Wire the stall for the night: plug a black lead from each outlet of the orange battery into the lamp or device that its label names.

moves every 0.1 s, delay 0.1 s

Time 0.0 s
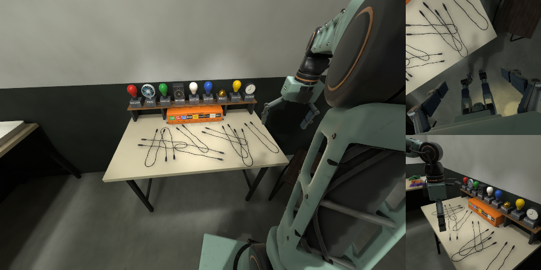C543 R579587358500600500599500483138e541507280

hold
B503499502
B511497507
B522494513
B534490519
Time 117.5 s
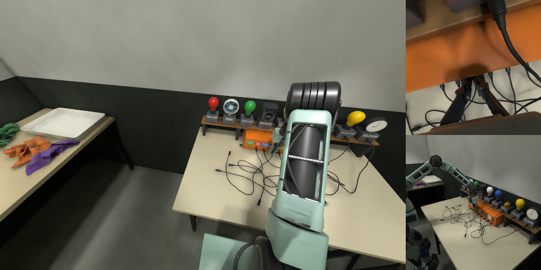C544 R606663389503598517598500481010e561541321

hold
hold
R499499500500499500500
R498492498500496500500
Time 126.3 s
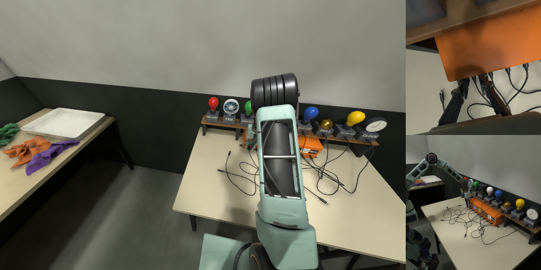C543 R572663396503599517598500482025e539539323

R495484493500491500500
R482481483500481500500
R468482472500470500500
R457487466500464500500
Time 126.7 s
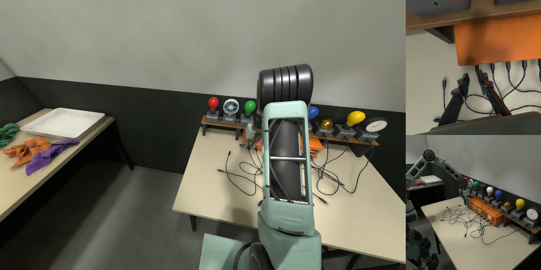C544 R566656390499598517600500504025e540533318

R453492463499462500500
R450495462499461500500e497480475
R450496462499461501500e496483477
R450497463499462501500
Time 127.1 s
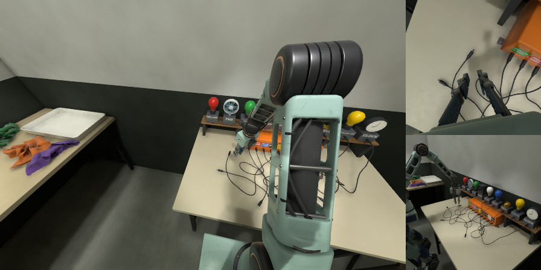C543 R546652374491598515581499558025e540521305

R454499465499463500500
R462503471499467500500
R473508480499474501500
R485512489499482501500
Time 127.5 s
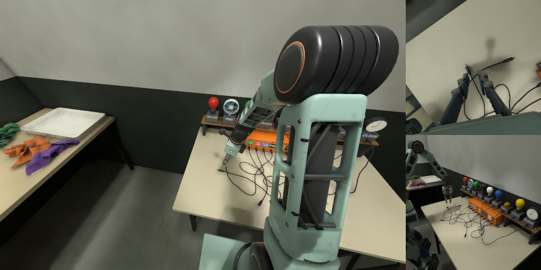C543 R529652361486599508545499589025e539516298

R495513496499490501500
R499508499500496501500
R500503500500499500500
hold
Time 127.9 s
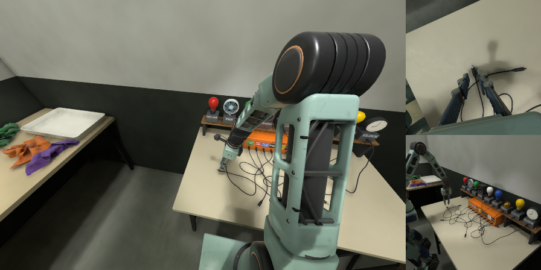C544 R525657357484599505528500596025e540518301

hold
hold
R500504501
R500510501
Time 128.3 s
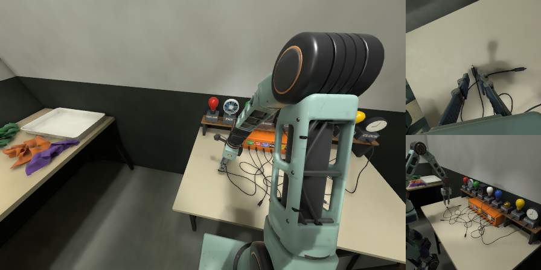C543 R525657357484599505528500596025e540518301

R500516502500500501500
R500520501
R500520501
R499516500
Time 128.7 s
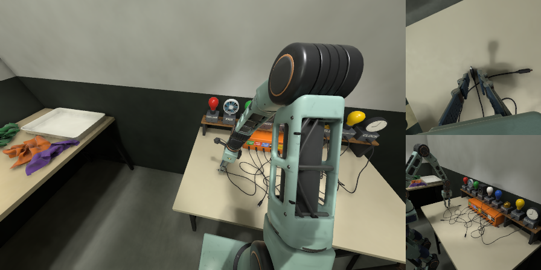C544 R525664358483598504528500596025e541521306

R500511500
R501506500500500500474
hold
R500504499
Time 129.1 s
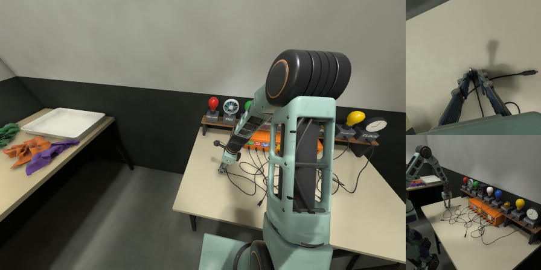C543 R525668358483598505528500596024e542524310

hold
hold
hold
hold
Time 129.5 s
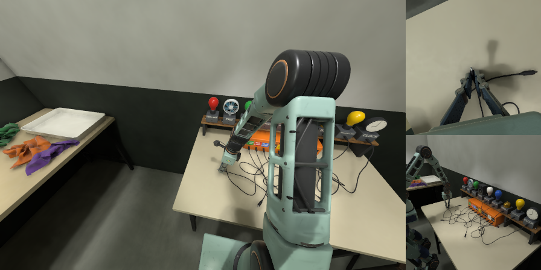C543 R525668359483598505528500596010e542524310

hold
R500494498499502500500
R501484500499506500500
R509471511500515500500
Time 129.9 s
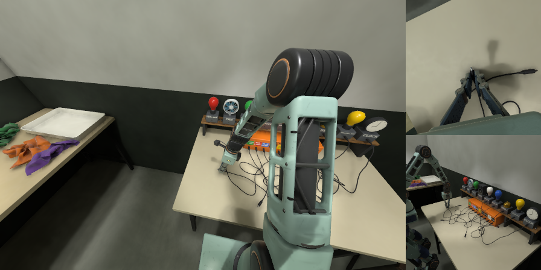C544 R525666358483598505530500595010e542523309

R518464522500524500500
R527463532500530500500
R532466538500534500500
R535468541500535499500
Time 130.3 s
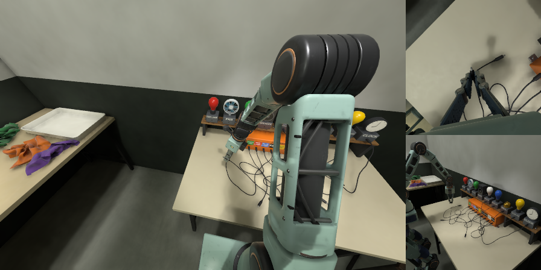C543 R534651369486598511564500577010e539518302

R536469543500535499500e489505508
R535471542500535500500
R535471543500536500500
R535475544500535499500
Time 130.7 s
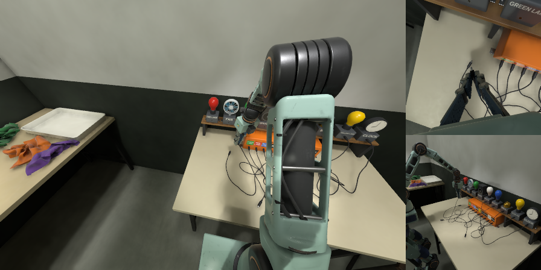C543 R550638388493599516594501533010e536520305

R532481544501532499500
R525493540501525499500
R517503534501518500500
R509508525501511500500
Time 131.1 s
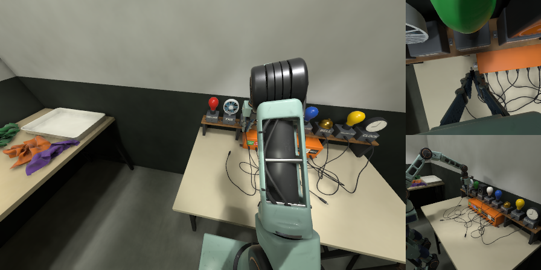C543 R562631406501599516600500490010e535530315

R503507515501506500500
R501504507
hold
hold
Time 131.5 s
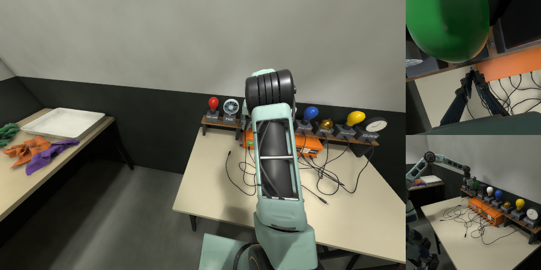C544 R563634412502599517598501482010e535537321

hold
hold
R502500502
R505499504
R506499506
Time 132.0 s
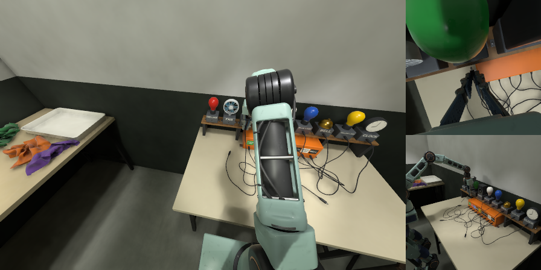C543 R563634412502599517598501482010e536537321

R505499506
R503499506
R502499506501500499500
R501499506502500499500
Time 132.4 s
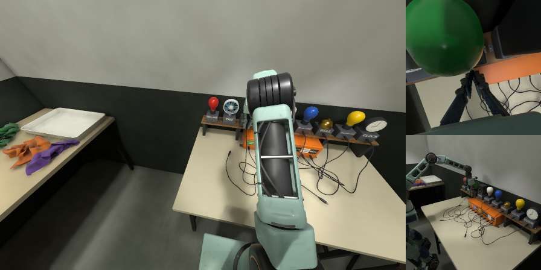C543 R566633415502599517598501482010e537539323

R501498507
R502498509502500500500
R502497511503500500500
R502497513
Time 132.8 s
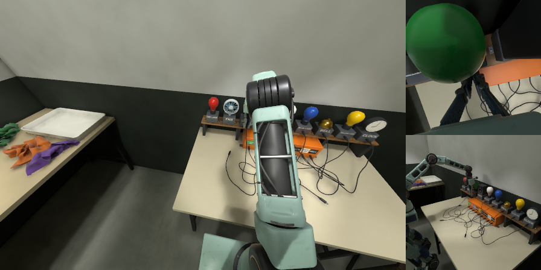C543 R566633416502599517598501482010e538541325

R503497514504500499500
R503497514
R503496516505500499500
R503496517
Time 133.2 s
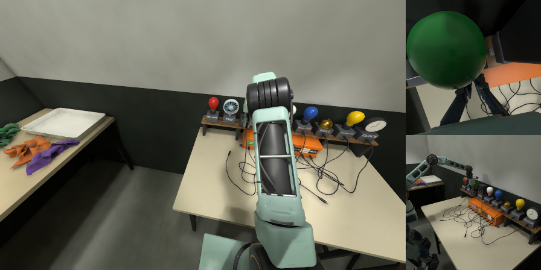C543 R566633418502599517598501482010e539542326

hold
hold
hold
R501498506503500499500
R500499499501500499500
